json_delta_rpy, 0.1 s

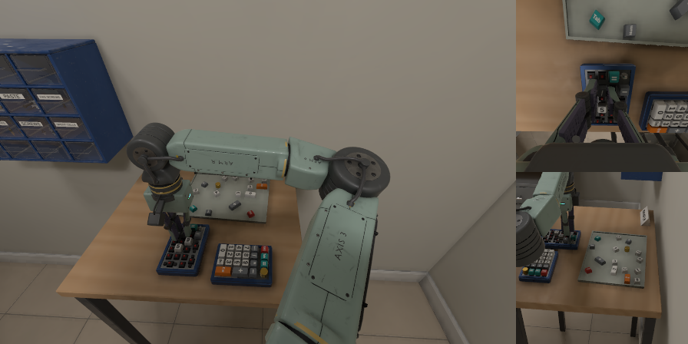R 604 150 49, 0 1 -100, -15 -99 -1, 16. Base. Camera 241 -8 510, 78 -7 -62, -10 -100 0

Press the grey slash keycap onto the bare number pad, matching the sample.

{"arm": {"position": {"x": 0.1, "y": -0.2, "z": -4.1}, "grip": 0.09}}
